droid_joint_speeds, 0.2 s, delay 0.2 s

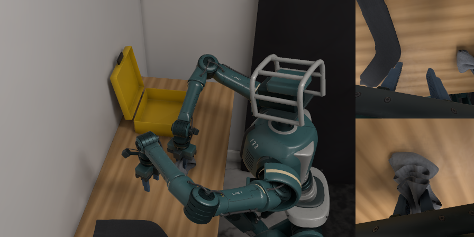R joints 112 16 -114 105 -73 69 9, 400 -25 33, 1 -1 -100, -95 32 -1, 17. L joints 123 39 -111 93 -65 90 -151, 474 192 166, 0 0 -100, -36 -93 0, 50. Torso joints 262. Base. Camera 183 1123 1355, 14 -73 -67, -99 -17 -3

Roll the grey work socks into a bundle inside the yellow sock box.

[0.12, 0.42, 0.16, -0.08, 0.13, 0.39, -1.11, 0.92, 0.00, 0.01, 0.00, 0.00, 0.00, 0.00, 0.00, 0.54, 0.000, 0.000, 0.000, 0.00]
